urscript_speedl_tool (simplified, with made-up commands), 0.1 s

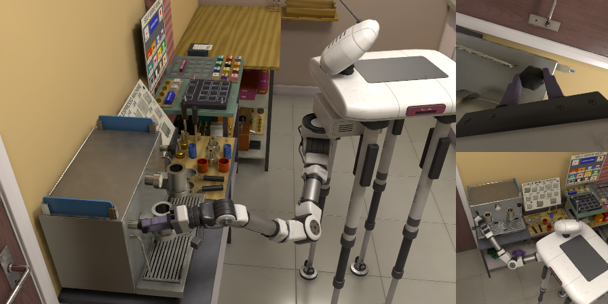R -235 916 938, -98 12 -13, -4 -88 -48, 39. Base. Camera 1211, 0 57 82, 100 0 0

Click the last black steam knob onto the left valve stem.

speedl(in_tool([0.000, 0.000, 0.000, 0.00, 0.00, 0.00]), a=5)
rq_move(134)
set_base([0.000, 0.000, 0.00])
